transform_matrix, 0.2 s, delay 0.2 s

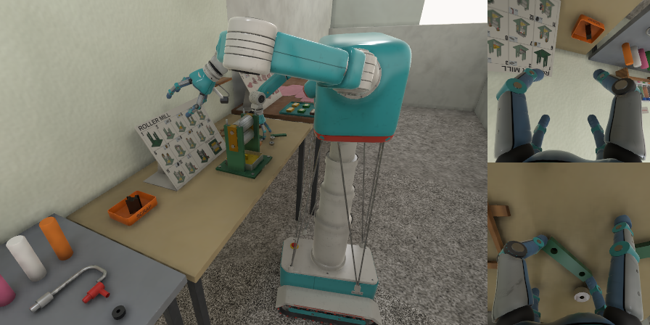R 412 -343 12, 0 1 -100, -71 71 1, 83, tips 0 -49 123, 84 0 118, 0 48 123, -83 0 118. L 545 237 382, 77 10 -63, -53 66 -54, 96, tips 0 55 123, 55 0 123, 0 -55 123, -55 0 123. Base. Camera 152 1015 619, 22 -84 -49, -97 -22 -6
right matrix: -0.705 -0.709 0.005 0.412 -0.709 0.705 0.012 -0.343 -0.012 0.005 -1.000 0.012; gripper: 0.083; thumb: 0.000 -0.049 0.123; index: 0.084 0.000 0.118; middle: 0.000 0.048 0.123; ring: -0.083 0.000 0.118
left matrix: -0.361 -0.527 0.770 0.545 -0.749 0.656 0.098 0.237 -0.556 -0.541 -0.631 0.382; gripper: 0.096; thumb: 0.000 0.055 0.123; index: 0.055 0.000 0.123; middle: 0.000 -0.055 0.123; ring: -0.055 0.000 0.123
base: 0.000 0.000 0.000

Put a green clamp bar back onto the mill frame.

right matrix: -0.706 -0.709 0.007 0.411 -0.709 0.706 0.009 -0.343 -0.012 0.001 -1.000 0.025; gripper: 0.069; thumb: 0.000 -0.040 0.122; index: 0.083 0.000 0.119; middle: 0.000 0.034 0.122; ring: -0.075 0.000 0.122
left matrix: -0.361 -0.527 0.770 0.546 -0.749 0.656 0.098 0.237 -0.556 -0.541 -0.631 0.381; gripper: 0.097; ring: -0.056 0.000 0.123
